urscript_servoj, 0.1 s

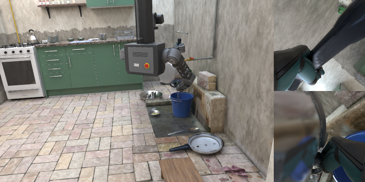R joints 41 16 -78 52 82 23 68, 660 3 426, 38 92 -11, 91 -39 -14, 0, tips 8 47 120, 17 48 123, 6 45 63, -10 43 56. L joints 79 -12 -70 48 -28 -83 -23, 741 19 889, 40 88 25, -91 38 14, 0, tips 11 -43 118, 20 -41 122, 8 -48 126, -12 -47 122. Torso joints 6. Base. Camera -1526 -902 1164, 79 52 -32, 54 -84 -6
servoj([0.7136, 0.2877, -1.3666, 0.9142, 1.4229, 0.3983, 1.1800]) # right
rq_move(255) # right
set_thumb([0.008, 0.047, 0.120]) # right
set_index([0.017, 0.048, 0.123]) # right
set_middle([0.006, 0.045, 0.063]) # right
set_ring([-0.010, 0.043, 0.056]) # right
servoj([1.3839, -0.2009, -1.2294, 0.8311, -0.4945, -1.4549, -0.3945]) # left
rq_move(255) # left
set_thumb([0.011, -0.043, 0.118]) # left
set_index([0.020, -0.041, 0.122]) # left
set_middle([0.008, -0.048, 0.126]) # left
set_ring([-0.012, -0.047, 0.122]) # left
set_torso([0.006])
set_base([0.000, 0.000, 0.0000])

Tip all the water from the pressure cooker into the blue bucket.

servoj([0.7016, 0.2885, -1.3242, 0.9405, 1.4718, 0.3624, 1.1106]) # right
set_thumb([0.020, 0.080, 0.100]) # right
set_index([0.026, 0.011, 0.097]) # right
set_ring([-0.010, 0.043, 0.057]) # right
servoj([1.4307, -0.2659, -1.2675, 0.6746, -0.4291, -1.3899, -0.3754]) # left
set_thumb([0.016, -0.064, 0.108]) # left
set_index([0.020, -0.030, 0.116]) # left
set_middle([0.005, -0.038, 0.121]) # left
set_base([0.000, 0.000, 0.0002])
